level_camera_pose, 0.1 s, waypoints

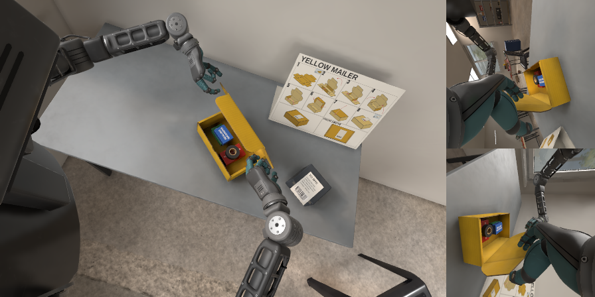R 230 697 195, 46 58 67, -80 -5 60, 57, tips 15 11 124, 23 83 125, 6 83 126, -10 40 66. L 79 725 520, 87 48 -12, 16 -3 99, 58, tips 15 -10 124, 23 -83 125, 7 -83 125, -10 -40 66. Base. Camera 913, 13 93 34, 99 -14 0
R558674299546558567420495560057t500500500i500500500m500500500r500500500 L520681380587548488516497599058t500500500i500500500m500500500r500500500 B500500500

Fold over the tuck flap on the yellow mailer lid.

R566681299540549577411503545057 L520681380586549489515497599058i500499500
